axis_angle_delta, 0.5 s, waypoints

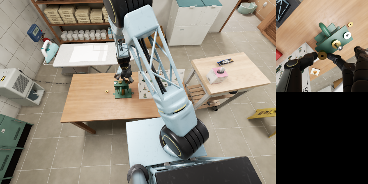R 607 206 1036, 1 0 -100, 73 69 0, 28, tips 0 -26 175, 30 107 170, 0 26 178, -30 107 170. Base. Camera 6 193 1881, 49 -7 -87, -15 -99 0

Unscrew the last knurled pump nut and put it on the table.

position: 0.0 0.1 0.1; rotation: 0.00 0.00 -1.00 61.1; gripper: 3.1; thumb: 0.0 0.0 0.1; index: 0.0 1.8 -1.3; middle: 0.0 0.2 0.0; ring: 0.0 1.8 -1.3
base: 0.0 0.0 0.0
